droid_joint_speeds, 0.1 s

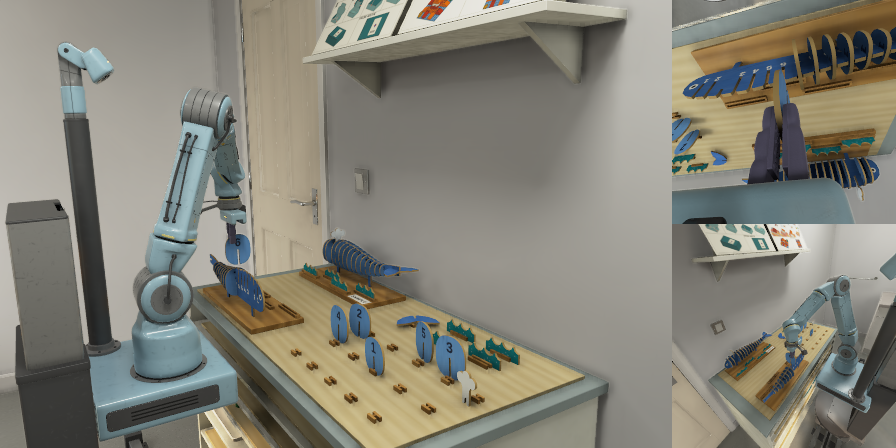R joints 4 16 61 118 -35 64 49, 318 282 1030, 0 0 -100, 0 100 0, 4. Torso joints 483. Base. Camera -175 -1197 1362, 48 85 -19, 87 -50 -2

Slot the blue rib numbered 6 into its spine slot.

[-0.03, 0.03, -0.04, 0.10, -0.01, -0.13, 0.09, 1.00, 0.000, 0.000, 0.000, 0.00]
